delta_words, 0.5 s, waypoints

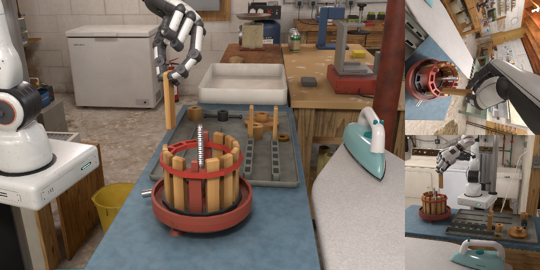R -75 209 860, -24 80 -56, 91 -1 -41, 7, tips 21 51 176, 34 79 178, 10 80 178, -14 60 79, -31 60 72. Base. Camera 538, -1 38 93, 100 2 0

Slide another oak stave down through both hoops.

R left 7 down 40 near 8 cw 1 close 7t502512496i498493497m499494497r500500500l501500500 B500500500
